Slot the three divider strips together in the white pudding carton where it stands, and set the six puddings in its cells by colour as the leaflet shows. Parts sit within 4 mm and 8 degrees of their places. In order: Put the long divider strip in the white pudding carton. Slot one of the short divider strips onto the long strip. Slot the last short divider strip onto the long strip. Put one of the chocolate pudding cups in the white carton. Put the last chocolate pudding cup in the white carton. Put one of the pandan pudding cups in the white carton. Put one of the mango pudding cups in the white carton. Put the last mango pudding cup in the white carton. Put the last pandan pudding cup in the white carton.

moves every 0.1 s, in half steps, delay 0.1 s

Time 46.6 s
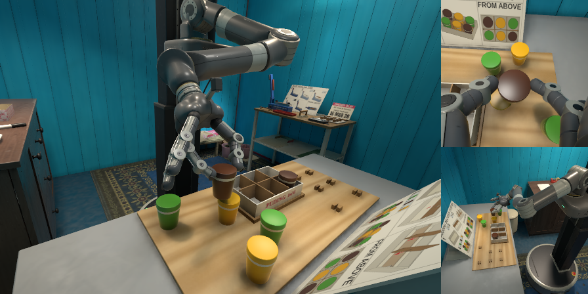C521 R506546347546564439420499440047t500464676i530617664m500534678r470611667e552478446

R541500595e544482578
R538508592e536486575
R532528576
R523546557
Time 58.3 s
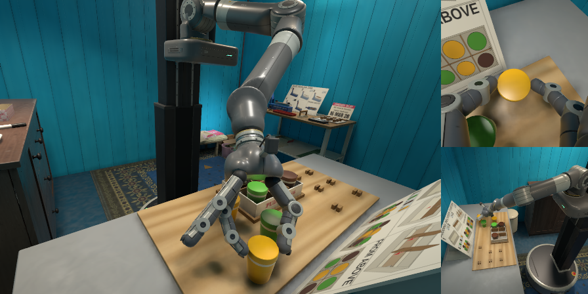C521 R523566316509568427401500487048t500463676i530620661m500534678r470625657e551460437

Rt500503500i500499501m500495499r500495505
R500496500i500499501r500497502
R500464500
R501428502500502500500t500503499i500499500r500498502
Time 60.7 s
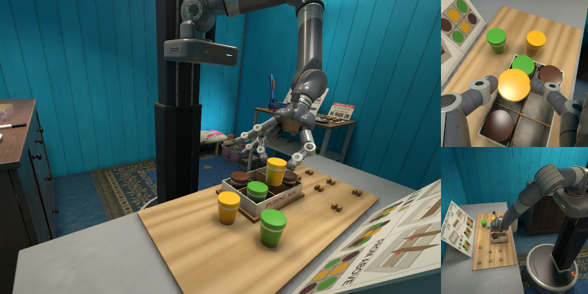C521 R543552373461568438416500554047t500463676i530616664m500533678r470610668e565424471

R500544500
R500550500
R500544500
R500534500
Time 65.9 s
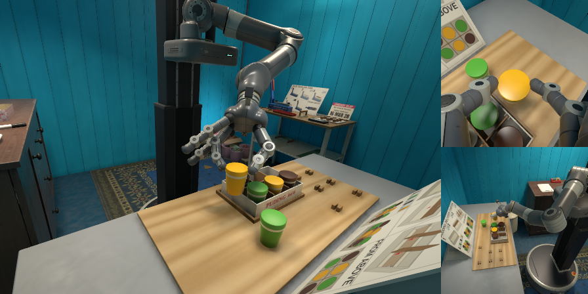C521 R515548357485564425402500520046t500463676i530615665m500533678r470614665e569469487

R550474584499494502500i500497502r500497502
R552484586500494500500r500499500
R550498584500496500500e488472597
R546514576500496500500r500499500e483492595
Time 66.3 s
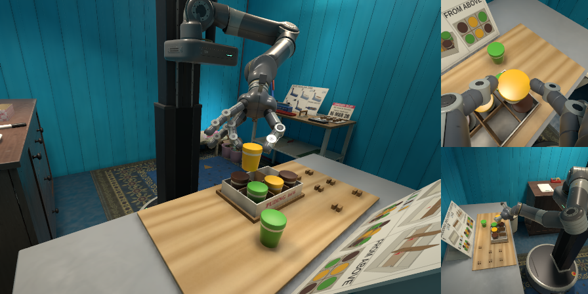C521 R526542375488564424401500515046t500463676i530611667m500533678r470611667e569459508

R534542556500496500500e480524567
R520562531e479554542
R507548512e485544523
R501518504
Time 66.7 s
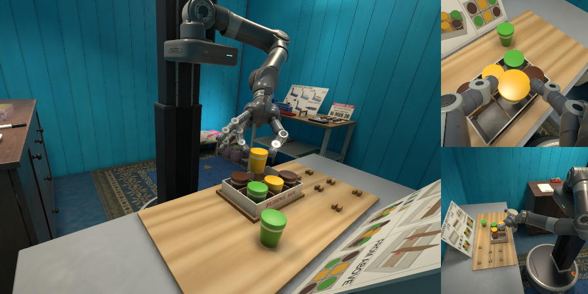C521 R532551386490564424401500513046t500463676i530611667m500533678r470610668e565465524

hold
hold
R501502498
Re506486495
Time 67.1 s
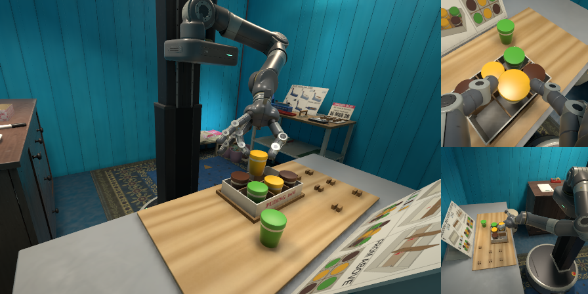C521 R532552386490564424401500513046t500463676i530611667m500533678r470610668e564467525

Re508478488
Re510472488
R500516500
R498538501502498501500
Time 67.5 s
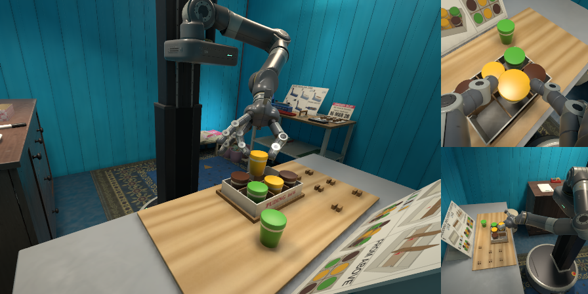C521 R532552386490564424401500513046t500463676i530611667m500533678r470610668e566464523

R498548501
R500546500500500500500e495528496
R500538500e497518495
R500528500e500508494
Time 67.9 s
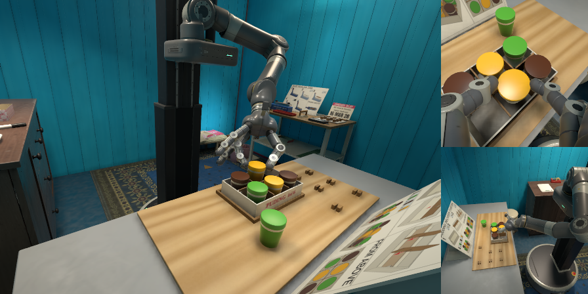C521 R532562386490564424401500513046t500463676i530611667m500533678r470610668e564471522

R500518500e502500494
R500512500r500501500e504494495
R500508500t500501500m500498500e503494497
Rt500499500m500501500r500499500e502494499
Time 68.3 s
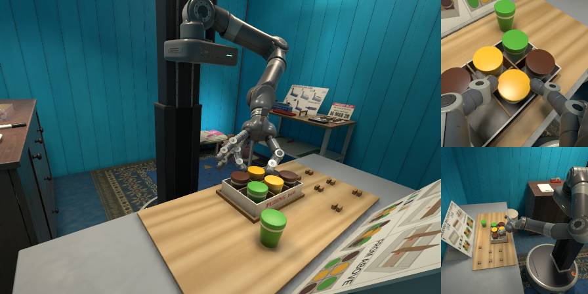C521 R532565386490564424401500513047t500463676i530611667m500533678r470611668e564473520

R499504502t500498500m500502500r500499500
Rt500497500m500503500
Rt500496500m500504500
Rt500496500
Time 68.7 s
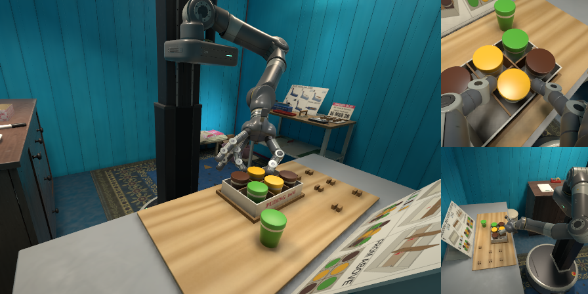C521 R532565386490564424401500513051t500461676i530611667m500536678r470610668e564473520

Rt500498500i500507495m500503500r500507495
R501480498i500510493r500511493
R501444498i500510492r500511492e505464512
R499430481t500498500i500507494m500503500r500508494e504474509
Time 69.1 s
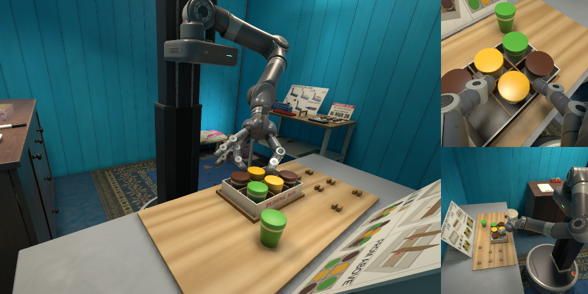C521 R532562386490564424401500513057t500459676i530619662m500539678r470618662e565472520

R499438454500498500500e509486478
R499464425500496500500t500498500i500503498
R501490404500496500500r500501499
R501504398500494500500e510518401
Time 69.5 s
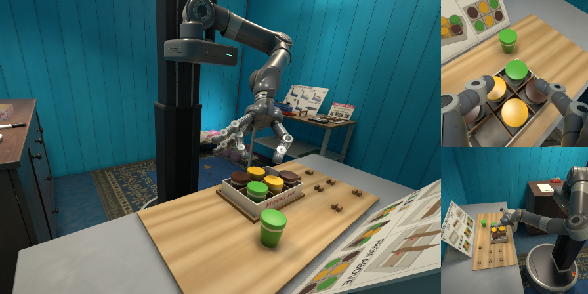C521 R532551374491565424401500511061t500457676i530624657m500541678r470624658e567469516

R499508396498494499500e503528405
R499508396498494499500e495532409
R501508396498494499500e492526408
R501518404e486524413
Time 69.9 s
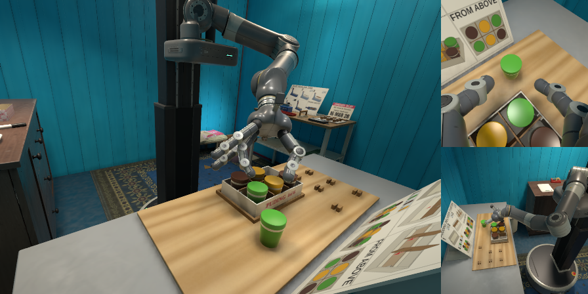C521 R532552351494564424400499507061t500457676i530624657m500541678r470624657e568474494

R500532416501496498500
R500528444
R500514477498498499500
R501504498498498499500
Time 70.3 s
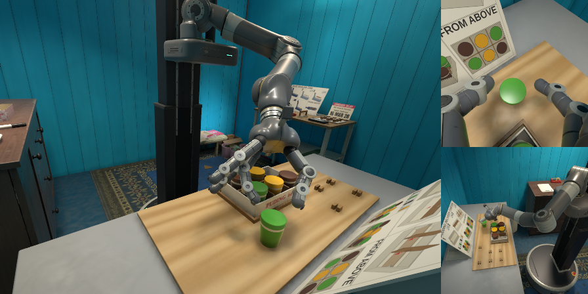C521 R532556335496565424400500505061t500457676i530624657m500541678r470624657e565478477

R501502502
hold
hold
R500526500e498504493
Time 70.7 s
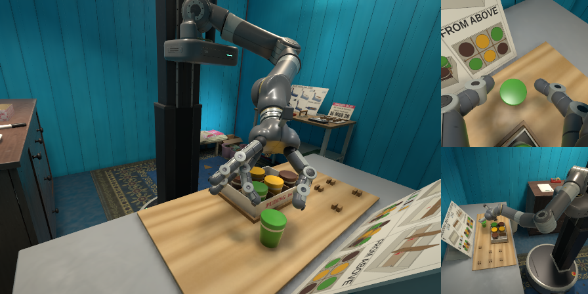C521 R532556335497564424400500504061t500457676i530624657m500541678r470624657e564480477

R500548500t500504500m500496500e496506486
R499550498t500505500m500495500e494504484
R500540500t500505500m500495500e496500486
R498524501r500499501e499496489
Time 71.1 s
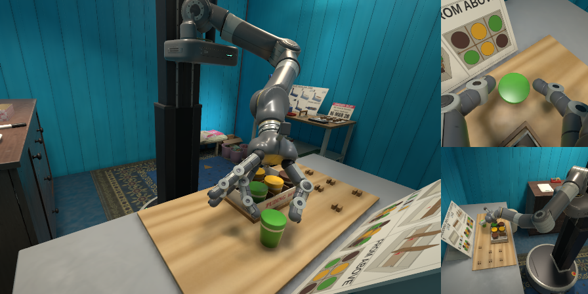C521 R533565335497564424400500504055t500460676i530624657m500538678r470624657e563481474

Rt500504499i500497503m500495499r500494505
Rt500502499i500500499m500497499r500499500
Rt500501500m500499500r500502498
Ri500502498m500499500r500504497
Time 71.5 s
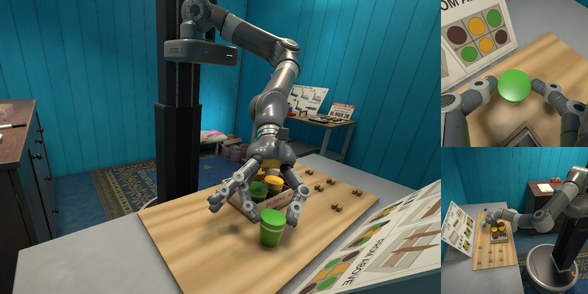C521 R532567335497564424400500504049t500463675i530621660m500534678r470621659e563481473

Rt500503500i500501499m500496500r500498502
Ri500499500r500493506
Ri500499501m500496499r500493506
R502496501t500503499i500499500m500495499r500492506
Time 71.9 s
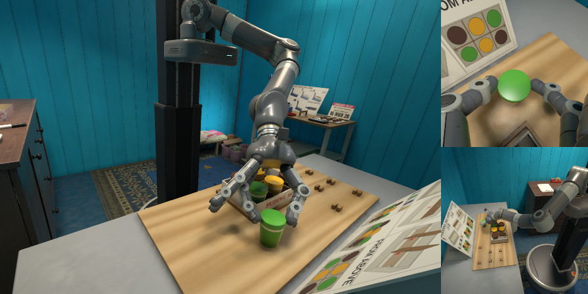C521 R532567335497564424400500504047t500463676i530617664m500534678r470620661e563481473

R501464502i500501499
R502430509r500495503
R507418527i500495503r500496502
R509428546
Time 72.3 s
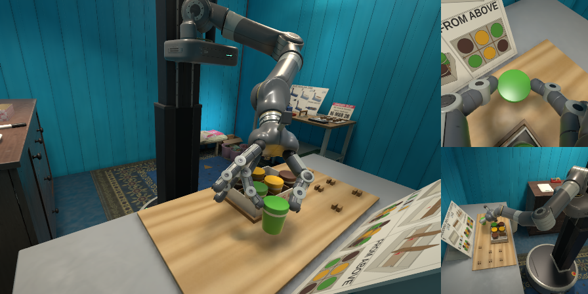C521 R533556337497564423400500504047t500463676i530617663m500533678r470612666e565475474

R515448569
R519466585t500503500i500498502r500500501
R519480593
R520488595
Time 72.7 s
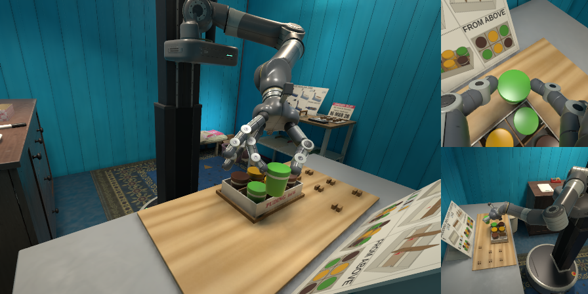C521 R536545353497564423400500504047t500463676i530612667m500533678r470611667e570464489

R520490595
R520490595i500500499
R519492597
R521494598e481466601
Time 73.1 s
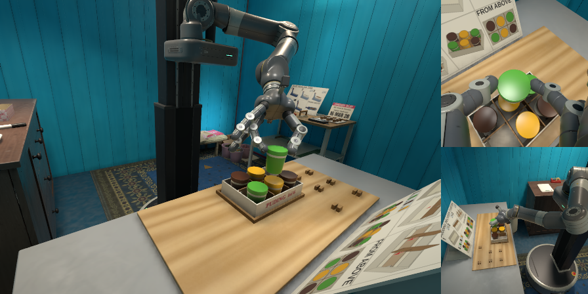C521 R540542374497564423400500504047t500463676i530610668m500533678r470611668e569458510

R521506592e475480599
R518522582e471498583
R512548560e474526561
R507564533e479550537
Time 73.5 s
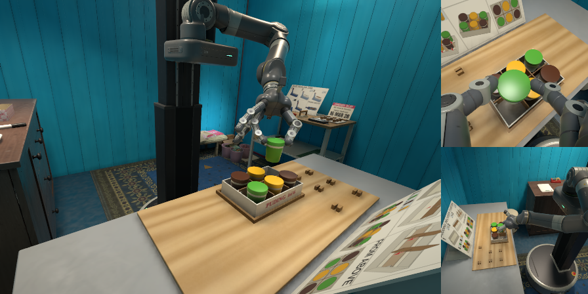C521 R544544393497564423400500504047t500463676i530611667m500533678r470611668e564456531

R504546514
hold
hold
R498502499
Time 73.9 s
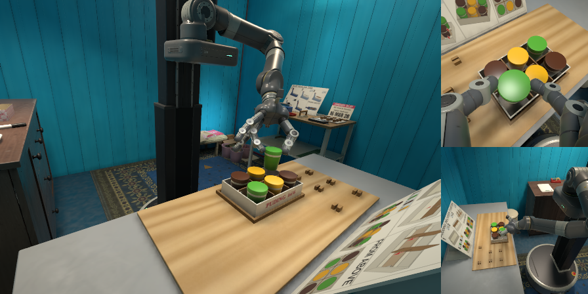C521 R545552396497564423400500504047t500463676i530611667m500533678r470611668e561464536

R500506500
R500524500
R500542500e492536500
R499548498e489544503
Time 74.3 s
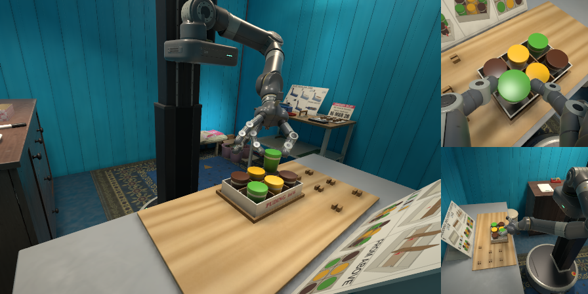C521 R545555396497564424400500504047t500463676i530611667m500533678r470611668e561465536

R500544500e489538501
R500534500e497518497
R500524500e501506496
R500516500e501502496
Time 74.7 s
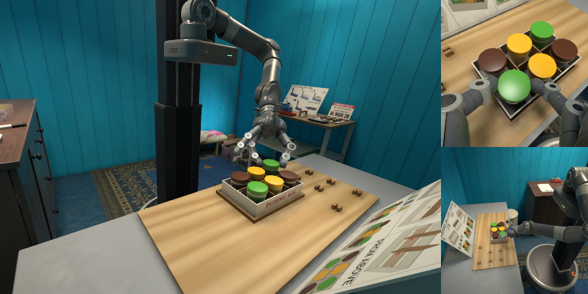C521 R545563396497564424400500504047t500463676i530611667m500533678r470611668e559473535

R500510500i500500501m500497499
Rt500501500i500500501m500499500
R498504499t500499500i500499500m500501500
Rt500498500i500499500m500502500
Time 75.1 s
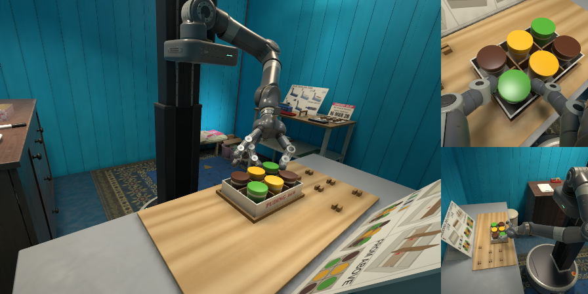C521 R545565396497564424400500504048t500463676i530612667m500534678r470611668e559475535

Rt500496500m500503500
Rt500495500m500504500
Rt500497500i500506496r500505496
R500496500i500510493r500509493
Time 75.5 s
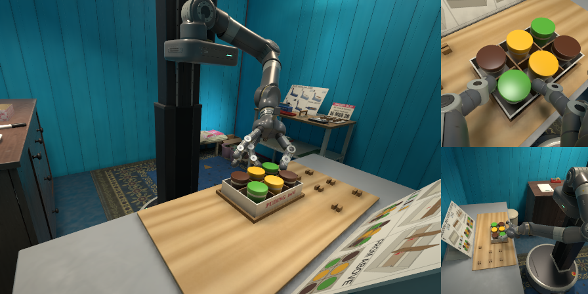C521 R545565396497564424400500504055t500459676i530611667m500538678r470611668e558475535

R500468500i500510493r500511492e501480511
R501436502i500508494m500501500r500509493
R500420513i500505496
R501416525r500502498
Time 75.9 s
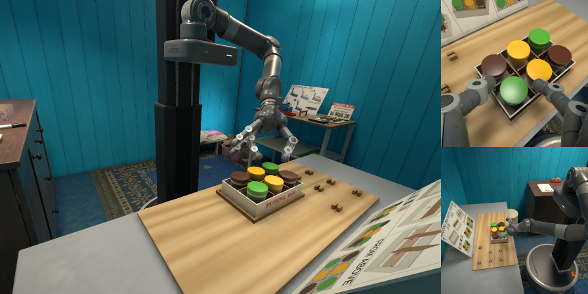C521 R545555396497564424400500504057t500459676i530623659m500539678r470623659e559470537

R502418542i500501499r500501499
R502426551
R500458535
R499488510
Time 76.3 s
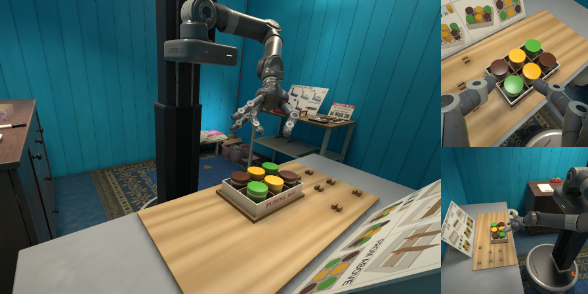C521 R545538405497565424400500504057t500459676i530624657m500539678r470624657e558450544

hold
R502504499
hold
hold
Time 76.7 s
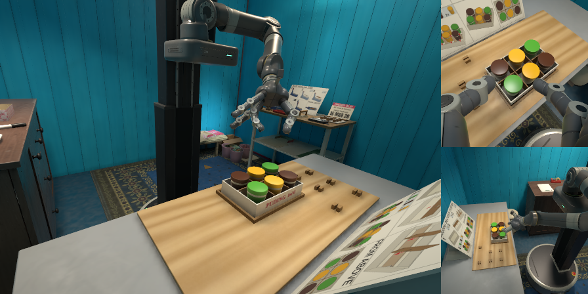C521 R545538406497564424400500504057t500459676i530624657m500539678r470624657e557448545

hold
hold
hold
hold
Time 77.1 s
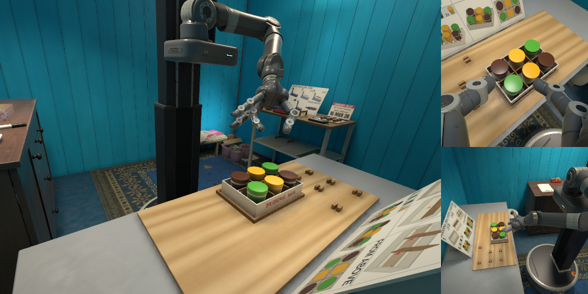C521 R545538406497564424400500504057t500459676i530624657m500539678r470624657e557448545

hold
hold
hold
hold
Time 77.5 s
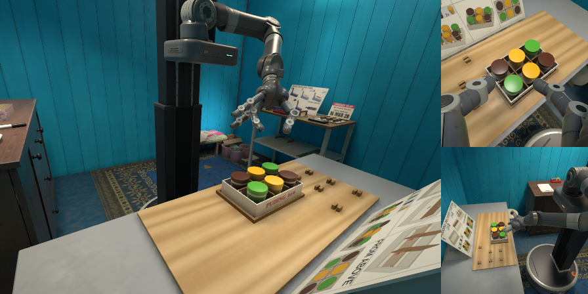C521 R545538406497564424400500504057t500459676i530624657m500539678r470624657e557448545

hold
hold
hold
hold
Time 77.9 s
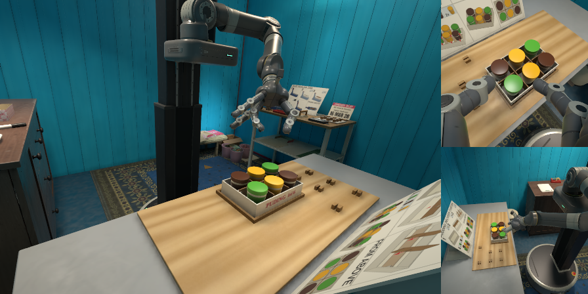C521 R545538406497564424400500504057t500459676i530624657m500539678r470624657e557448545

done
